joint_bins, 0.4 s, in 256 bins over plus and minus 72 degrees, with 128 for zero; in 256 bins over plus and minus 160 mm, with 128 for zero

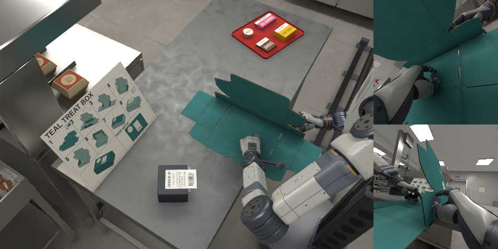R joints -36 19 -21 90 -11 42 38, 271 -79 853, 51 69 -51, 69 3 72, 0, tips 33 78 94, 29 115 119, 5 40 64, -10 37 59, -22 37 54. L joints 37 49 -95 100 -2 -3 45, 373 80 830, 12 -28 -95, -40 86 -31, 0, tips 33 -78 94, 28 -110 122, 6 -40 64, -10 -37 59, -22 -37 55. Torso joints 861. Base. Camera 225 826 2010, 31 -49 -81, -85 -53 0

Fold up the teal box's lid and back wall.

129 130 125 132 122 117 124 0 128 128 128 128 126 129 128 128 128 128 128 128 128 128 128 128 128 128 128 128 128 128 1 128 128 128 129 128 128 128 128 128 128 128 128 128 128 128 128 128 128 128
